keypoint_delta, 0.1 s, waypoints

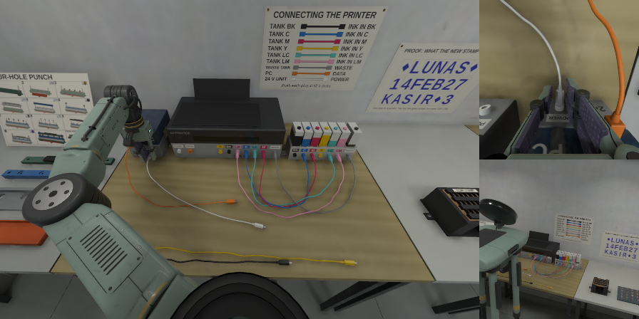R -355 524 544, 0 100 0, -100 0 0, 22. Base. Head 0 45. Camera 568, 0 71 71, 100 0 0

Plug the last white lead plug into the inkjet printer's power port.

R500490500 B500500500 E502500
